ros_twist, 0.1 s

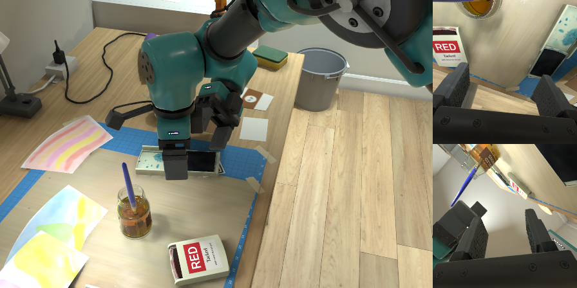R 624 -108 862, 0 94 -35, -51 -31 -80, 56. L 645 2 898, 0 0 -100, 36 -93 0, 94. Camera 386 549 1434, 24 -72 -65, -95 -32 1

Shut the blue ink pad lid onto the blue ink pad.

right_twist: {linear: {x: -0.072, y: -0.152, z: -0.088}, angular: {x: -0.13, y: -1.01, z: 0.40}}
right_gripper: {position: 0.056}
left_twist: {linear: {x: 0.122, y: -0.227, z: -0.060}, angular: {x: -0.02, y: -0.04, z: -0.22}}
left_gripper: {position: 0.094}
